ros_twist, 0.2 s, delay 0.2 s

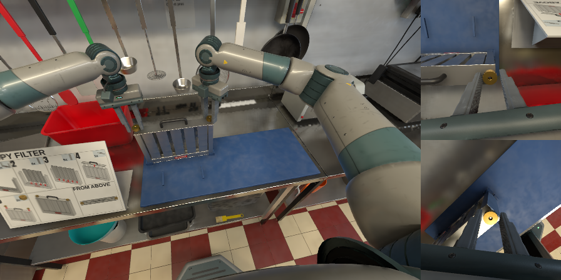R 649 -119 242, -1 0 -100, -78 -63 1, 36. L 652 179 242, -1 0 -100, -11 99 0, 36. Base. Head -12 49. Camera 134 -15 705, 64 -13 -75, -20 -98 0

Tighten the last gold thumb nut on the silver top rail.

right_twist: {linear: {x: -0.001, y: -0.001, z: -0.002}, angular: {x: 0.00, y: 0.00, z: 2.06}}
right_gripper: {position: 0.036}
left_twist: {linear: {x: -0.003, y: 0.002, z: 0.000}, angular: {x: -0.01, y: 0.00, z: 2.06}}
left_gripper: {position: 0.036}
cmd_vel: {linear: {x: 0.000, y: 0.000}, angular: {z: 0.00}}
head: {pan: 0.00, tilt: 0.00}
